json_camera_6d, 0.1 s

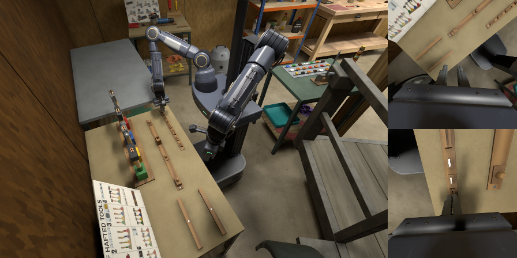R -236 -143 1433, 1 67 75, -89 34 -29, 2. L 57 111 789, -15 62 77, 32 -71 63, 23. Base. Camera 1746, -1 -67 -74
{"right": {"position": [-0.236, -0.143, 1.433], "rotation": [0.446, 0.664, -0.600, -0.895, 0.339, -0.291], "gripper": 0.002}, "left": {"position": [0.057, 0.111, 0.789], "rotation": [-0.937, -0.339, 0.087, 0.316, -0.709, 0.630], "gripper": 0.023}, "base": [0.000, 0.000, 0.000]}

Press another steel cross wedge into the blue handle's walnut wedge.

{"right": {"position": [-0.239, -0.167, 1.399], "rotation": [0.423, 0.673, -0.607, -0.906, 0.322, -0.275], "gripper": 0.000}, "left": {"position": [0.058, 0.111, 0.789], "rotation": [-0.937, -0.340, 0.087, 0.316, -0.710, 0.630], "gripper": 0.023}, "base": [0.000, 0.000, 0.000]}
